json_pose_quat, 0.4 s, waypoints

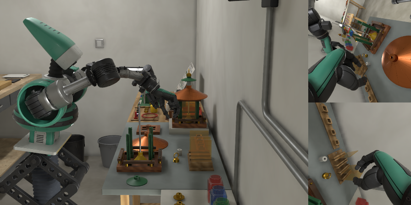R 577 51 219, 22 -45 -87, 92 40 3, 19, tips 15 30 125, 24 64 126, 7 64 125, -10 40 66, -21 39 60. L 498 292 203, 41 -21 -89, 21 97 -13, 18, tips 15 -24 124, 15 -70 126, 6 -43 74, -10 -40 66, -21 -39 59. Base. Camera 573 -1692 700, -4 97 -23, 100 4 -1
{"right": {"position": [0.577, 0.051, 0.219], "rotation": [0.222, 0.532, 0.807, -0.131], "gripper": 0.019, "thumb": [0.015, 0.030, 0.125], "index": [0.024, 0.064, 0.126], "middle": [0.007, 0.064, 0.125], "ring": [-0.010, 0.040, 0.066], "little": [-0.021, 0.039, 0.060]}, "left": {"position": [0.498, 0.292, 0.203], "rotation": [0.222, 0.090, 0.967, -0.086], "gripper": 0.018, "thumb": [0.015, -0.024, 0.124], "index": [0.015, -0.070, 0.126], "middle": [0.006, -0.043, 0.074], "ring": [-0.010, -0.040, 0.066], "little": [-0.021, -0.039, 0.059]}, "base": [0.000, 0.000, 0.000]}

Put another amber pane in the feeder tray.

{"right": {"position": [0.665, 0.070, 0.250], "rotation": [0.248, 0.314, 0.913, -0.078], "index": [0.024, 0.065, 0.126], "middle": [0.007, 0.065, 0.125], "ring": [-0.010, 0.040, 0.065], "little": [-0.021, 0.039, 0.059]}, "left": {"position": [0.498, 0.292, 0.204], "ring": [-0.010, -0.040, 0.065], "little": [-0.022, -0.039, 0.059]}}
